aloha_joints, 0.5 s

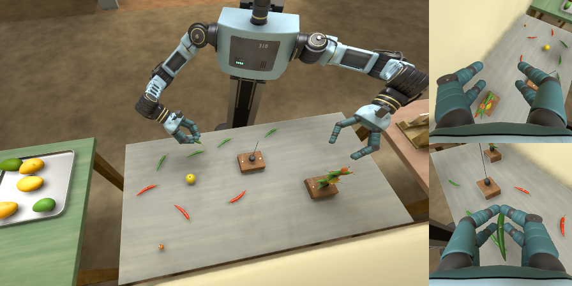R joints 23 42 -9 104 96 -85 37, 479 -171 1038, 13 81 -57, 99 -16 0, 0, tips 19 -7 131, 19 6 130, -19 12 131, -19 -13 131. L joints 71 82 -45 108 103 -66 82, 527 311 1214, 63 -44 -64, -57 -82 0, 55, tips 19 35 131, 19 -36 131, -19 -35 131, -19 35 131. Torso joints 733. Base. Camera 889 -2 1719, -51 -11 -86, -21 98 0
[1.246, 1.433, -0.794, 1.890, 1.801, -1.153, 1.424, 0.49, 0.019, 0.035, 0.131, 0.019, -0.036, 0.131, -0.019, -0.035, 0.131, -0.019, 0.035, 0.131, 0.400, 0.742, -0.161, 1.819, 1.681, -1.480, 0.641, 0.00, 0.019, -0.007, 0.131, 0.019, 0.006, 0.130, -0.019, 0.012, 0.131, -0.019, -0.013, 0.131, 0.733, 0.000, 0.000, 0.000]

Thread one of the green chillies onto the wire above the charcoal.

[1.245, 1.434, -0.794, 1.889, 1.803, -1.152, 1.423, 0.50, 0.019, 0.035, 0.131, 0.019, -0.036, 0.131, -0.019, -0.035, 0.131, -0.019, 0.036, 0.132, 0.748, 0.496, -0.437, 1.717, 1.707, -1.647, 0.669, 0.00, 0.019, -0.006, 0.130, 0.019, 0.003, 0.129, -0.019, 0.006, 0.129, -0.019, -0.007, 0.129, 0.733, 0.000, 0.000, 0.000]
